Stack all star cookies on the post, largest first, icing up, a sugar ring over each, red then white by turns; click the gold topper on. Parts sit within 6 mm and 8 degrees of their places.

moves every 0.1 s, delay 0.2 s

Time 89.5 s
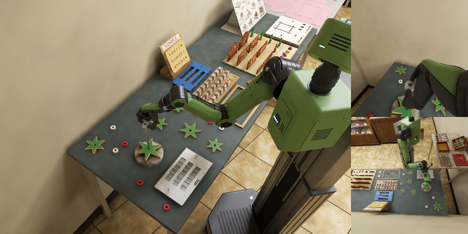C549 R473730433474591466421500561013t517526606i517564608m506544569r490541561e561732452

R500509499
R500510499500499500500
R500513499
R500516500
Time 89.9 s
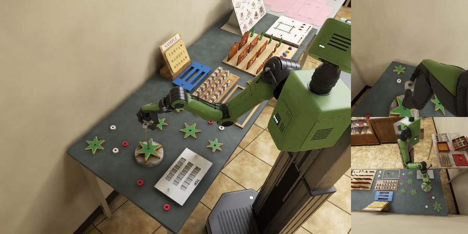C549 R473733435474591467422500562013t517526606i517564608m506544569r490541561e564733453

R500522500500499500500
R500528500500498501500
R500537500500498501500
R500543500500497500500
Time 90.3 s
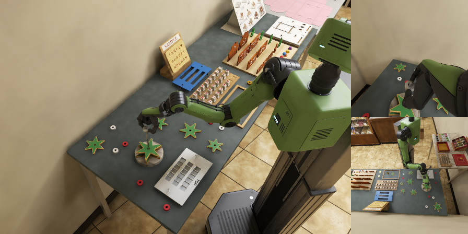C549 R473740435474591466421500561013t517526606i518564608m506544569r490541561e567734453

R500546500500497500500
R500545500500497500500
R500539500
R500532500500498500500
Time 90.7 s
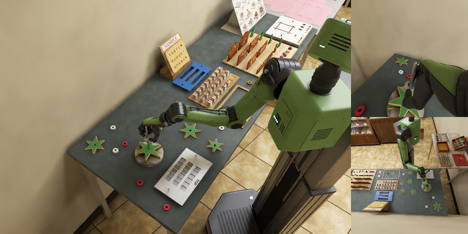C549 R473758435475590465419500558013t517526606i518564608m506544569r490541561e574737453

R500525500
R500518500
R500510500
R500506500500500500500
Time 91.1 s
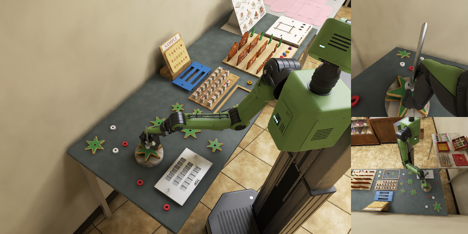C549 R473772435477591465417500556013t517526606i518564608m506544569r490541561e578738452

hold
hold
hold
Rt500501500i500498499
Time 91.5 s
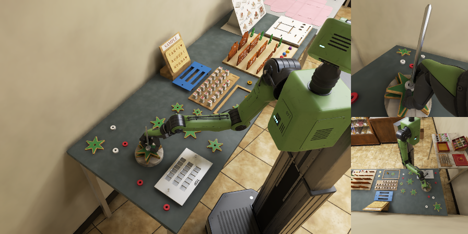C549 R473776435477590464417500555013t517526606i518564608m506544569r490541561e578738452

R500498500500500501500t499500500i500499500
R500494501500500502500t500498500i500502500
R502490503500500504500t500497500i500503500
R508488510500500506500t500495501i500504500
R514488518501501508500t499493500i499509499m500500501r500500501
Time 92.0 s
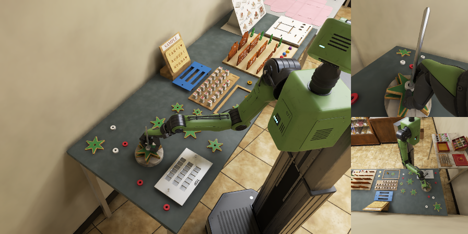C549 R473774435475590464417499555014t517526606i517565608m506544569r490541561e578739452

R521490528501501509500t498491502i498512500m500500503r500499503
R527494535502500510500t499494501m500500504r500499504
R534498537501497511500m500500504
R538500536500495510500i500501500m500500503r500500502
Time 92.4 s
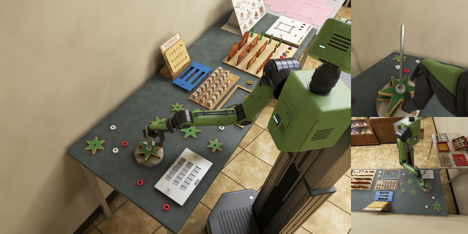C549 R478769442465587466418489556026t516518607i517574608m506544570r490541562e588738462

R541502533499492507500
R542504530499489504500r500500501
R544506527499487500500
R543506525499486496500
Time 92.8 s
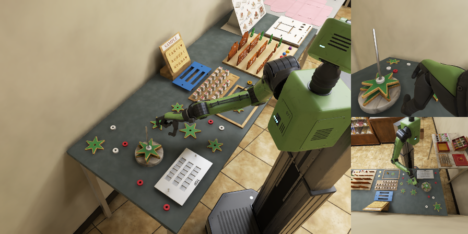C549 R493769458456582463416478550031t516515608i516579608m506543574r490540565e606728486

R541505523501485493500
R538505521502485490500
R533504518503487489500
R528503515504488490500
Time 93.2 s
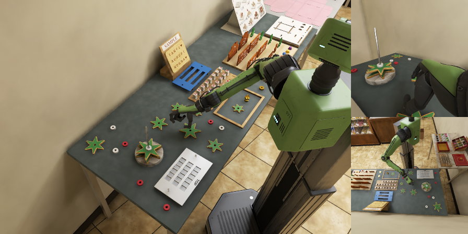C549 R512771469468583455407482532031t516515608i516579608m506543574r490540566e612705508

R522502512504490491500
R516502509504492493500
R511502505503494495500
R507501503502496496500
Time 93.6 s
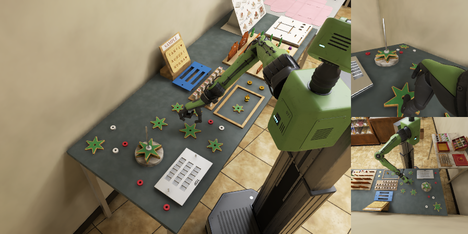C549 R525773476489589455401495514031t516515608i516579608m506543574r490540566e606686518

hold
R501500500500499499500
hold
hold
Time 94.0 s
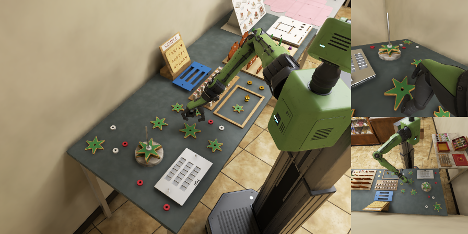C549 R529774477497591458400500508031t516515608i516579608m506543574r490540566e601680520

R499500499500502500500t499497504i499504506
R499501498500505501500t499493511i499507514
R498502497500507501500t499491513i500506512
R498503496500509501500i500505507
